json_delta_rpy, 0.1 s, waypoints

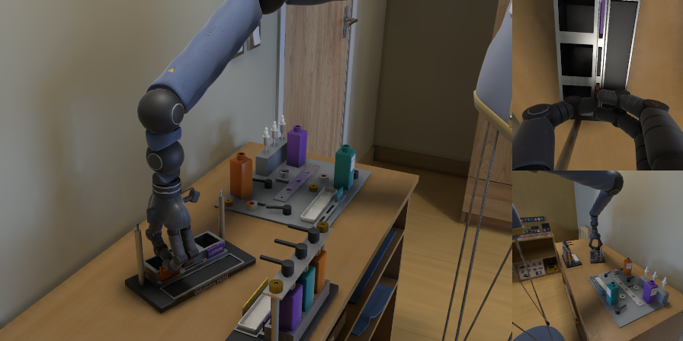R 834 -58 66, 1 -1 -100, -65 76 -2, 0, tips 0 -12 159, 15 8 160, -15 8 160. Base. Camera 705 1090 841, -5 -90 -43, -100 5 1

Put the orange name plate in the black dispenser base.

{"arm": {"position": {"x": 0.0, "y": 0.1, "z": -2.5}, "thumb": {"thumb_x": 0.0, "thumb_y": 5.1, "thumb_z": -3.6}, "index": {"index_x": 0.0, "index_y": -4.8, "index_z": -2.4}, "middle": {"middle_x": 0.0, "middle_y": -4.8, "middle_z": -2.4}}}
